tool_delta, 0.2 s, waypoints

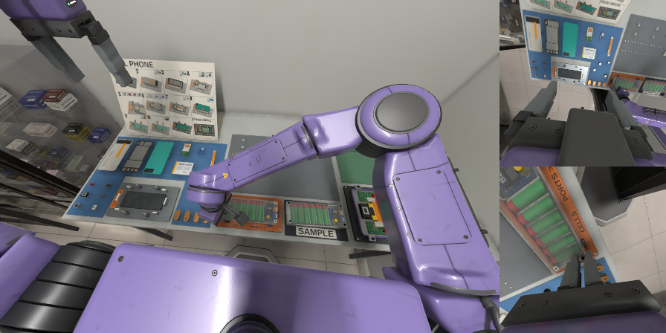R -92 534 153, 0 100 0, -38 0 -93, 12. L -300 184 327, 0 100 0, 99 0 -12, 94. Base. Head 7 58. Camera 1382, 0 85 53, 100 0 0

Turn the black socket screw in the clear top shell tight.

R500501499500500523488 L500500500 B500500500
